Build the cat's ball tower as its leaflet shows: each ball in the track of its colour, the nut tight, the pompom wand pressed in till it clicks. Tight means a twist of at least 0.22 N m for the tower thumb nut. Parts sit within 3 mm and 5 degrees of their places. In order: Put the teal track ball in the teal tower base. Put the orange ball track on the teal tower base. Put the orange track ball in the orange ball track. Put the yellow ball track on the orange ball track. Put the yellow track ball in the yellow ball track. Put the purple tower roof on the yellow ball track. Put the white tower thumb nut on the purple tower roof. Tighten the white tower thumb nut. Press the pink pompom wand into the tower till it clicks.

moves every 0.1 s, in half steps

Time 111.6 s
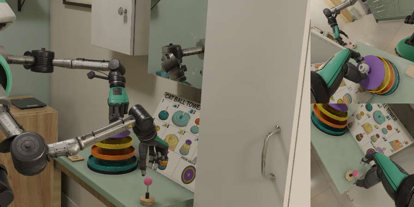C514 R503647619500600500542500591053t515513624i524581625m506581625r490540566l479539560e422619562 L466635700501600499486502599027t515476624i524434625m507433625r490457556l478459551e386587750

L498500502502496502500t501492499i499502500m499505499
L498502502504492504500t500497500i500501500m500502500
L498502502504488504500t500501500i500499500m500499500
L500502502502478502500
L500502502502446500500t501502500i500498500m500498500
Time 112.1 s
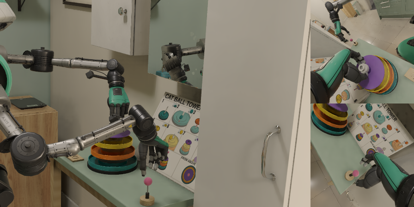C514 R503647619500600500542500591053t515513624i524581625m506581625r490540566l479539560e422619562 L466636700499600501473499596030t514477624i524433625m507431625r490457556l478459551e385587752

L500502502502414500500t501503500i500497500m500498500e453482547
L498500502500400498500t500503500i500497500m500497500
L498498500498402498500
L500498498498408498500
L502498498500408498500
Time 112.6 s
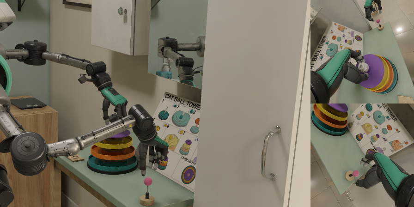C514 R503647619500600500542500591053t515513624i524581625m506581625r490540566l479539560e422619562 L465636700498600500411498546036t515480624i524429625m507428625r490457556l478459551e376581760

L502498498500406498500
L500498498500402498500i500499500r500502504l500500502
L500498500500390500500i500498500m500499500r500501503l500501503
L500498500500378500500r500502507l501502506e561494445
L502498500500372500500r500501504l500501503
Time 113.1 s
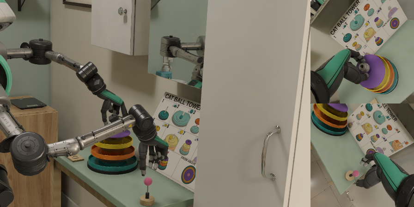C514 R503647619500600500542500591053t515513624i524581625m506581625r490540566l479539560e422619562 L465636700499600498411498455038t515480624i524427625m507427625r490459561l478460555e383578754

L502500500502372500500r500500504
L500498498502372500500r500500502l500500502e570512404
L496500498502372502500r500500502e564504397
L496500498502372502500r500500502e556474391
L496500498500388502500r500500502l500500502e542460403
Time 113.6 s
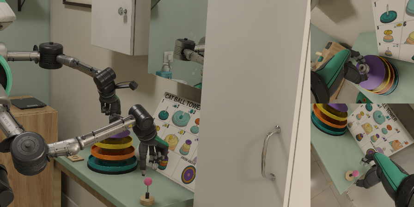C514 R503647619500600500542500591053t515513624i524581625m506581625r490540566l479539560e422619562 L466636701501600499501499400038t515480624i524427625m507427625r490459565l478460558e399578732

L498494498500432502500r500501501
L498496500500474502500r500501501l501500501
hold
hold
Ll500501501
Lt500499500i500501500m500501500
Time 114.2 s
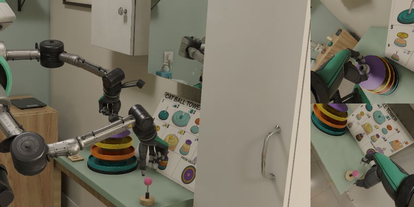C514 R503647619500600500542500591053t515513624i524581625m506581625r490540566l479539560e422619562 L466636701501600499521499402038t515480624i524427625m507427625r490460566l479461559e402575724

L500500498t500495500i500505500m500505500
L500498496502500502500
L500498496502502502500t500496500i500505500m500505500
L500498498500504502500t500501500i500502500m500502500
L500498500500508500500t500497499i499502499r500500499l500499499
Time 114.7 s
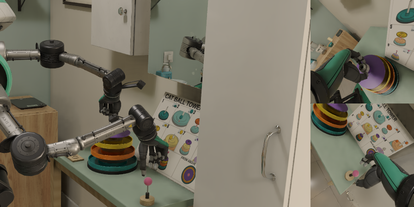C514 R503647619500600500542500591053t515513624i524581625m506581625r490540566l479539560e422619562 L466635700500600500520500402030t515476624i524432626m507432625r490460566l479461560e402575723

L500498500500516500500t501492498i499504499m500503499r500500497l501500497
L500500500500548500500t501490498e487480534
L502500500500590500500i499505499m500504498r500500497l501499497
L500498500500618500500m500505499r500500497l501499497
L500498500500626500500r500500497e446468593
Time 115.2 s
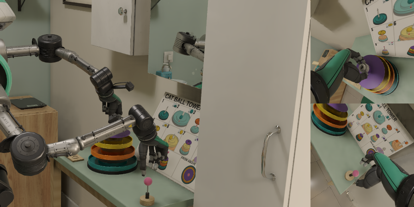C514 R503647619500600500542500591053t515513624i524581625m506581625r490540566l479539560e422619562 L466636700500600500465500406027t515475624i523433625m506432625r490460562l479460556e397570735

L500500500500626502500t500492499r500500497l500500498
L500500498500626502500r500500497l500500498e432486588
L498500498498626502500
L498500498498626500500t499491498i500504499r500499498l500499498e435504567
L498500498498614500500e449500547
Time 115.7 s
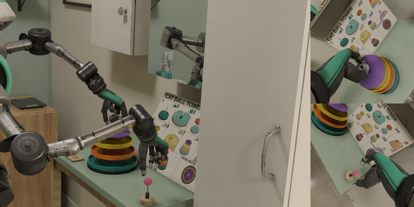C514 R503647619500600500542500591053t515513624i524581625m506581625r490540566l479539560e422619562 L466635700499600501400499490027t515475624i523433625m506432625r491460558l479460553e381567755

L498500498498598500500
L498500498498586500500m500505498r499499499l500499499
L498500498498582500500
L500500498498582502500
L500500498498582502500t502492498r500499499e516572492
